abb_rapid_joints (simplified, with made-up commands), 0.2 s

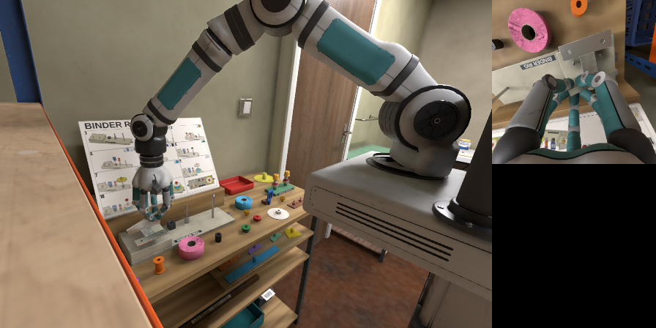R joints -34 51 86 1 43 14, 552 343 99, -2 0 -100, 95 33 -2, 13, tips 0 -13 146, 17 -7 146, 9 15 146, -7 10 146, -13 -4 145. Torso joints 784. Base. Camera -32 563 458, 68 -66 -31, -68 -73 7
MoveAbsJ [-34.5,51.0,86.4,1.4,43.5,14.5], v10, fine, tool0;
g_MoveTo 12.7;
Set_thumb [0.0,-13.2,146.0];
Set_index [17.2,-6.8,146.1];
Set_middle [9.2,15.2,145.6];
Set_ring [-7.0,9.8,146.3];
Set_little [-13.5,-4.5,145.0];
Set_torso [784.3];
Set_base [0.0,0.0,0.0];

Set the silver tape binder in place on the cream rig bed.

MoveAbsJ [-33.4,52.5,83.8,2.2,44.4,13.3], v60, fine, tool0;
g_MoveTo 0.0;
Set_thumb [-1.0,-7.2,142.9];
Set_index [14.7,0.0,144.2];
Set_middle [11.8,9.7,144.3];
Set_ring [-5.0,-0.5,141.1];
Set_little [-9.3,-2.8,142.7];
